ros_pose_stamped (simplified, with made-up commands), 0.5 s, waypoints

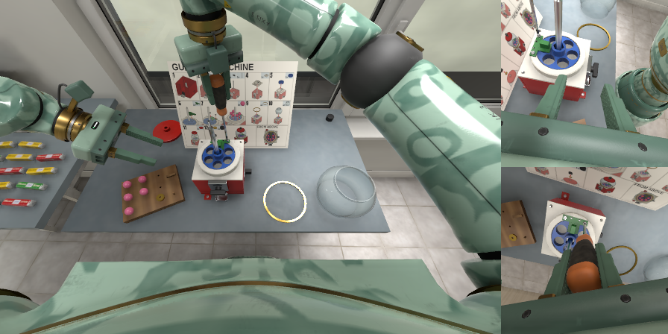R 500 71 302, 1 0 -100, 47 -88 0, 29. L 389 226 236, -2 -80 -60, -100 2 0, 46. Base. Head 0 60. Camera 158 0 556, 50 0 -86, -1 -100 0
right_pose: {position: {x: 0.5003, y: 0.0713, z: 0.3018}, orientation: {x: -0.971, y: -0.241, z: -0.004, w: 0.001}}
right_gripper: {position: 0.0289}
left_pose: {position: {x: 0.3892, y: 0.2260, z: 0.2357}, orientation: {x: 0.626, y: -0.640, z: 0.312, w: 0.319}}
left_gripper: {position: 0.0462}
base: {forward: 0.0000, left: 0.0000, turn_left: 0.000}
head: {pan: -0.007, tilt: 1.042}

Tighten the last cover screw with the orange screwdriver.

right_pose: {position: {x: 0.4995, y: 0.0718, z: 0.2946}, orientation: {x: -0.862, y: -0.508, z: -0.004, w: 0.002}}
right_gripper: {position: 0.0190}
left_pose: {position: {x: 0.3890, y: 0.2254, z: 0.2348}, orientation: {x: 0.626, y: -0.640, z: 0.312, w: 0.318}}
base: {forward: 0.0002, left: -0.0001, turn_left: 0.000}
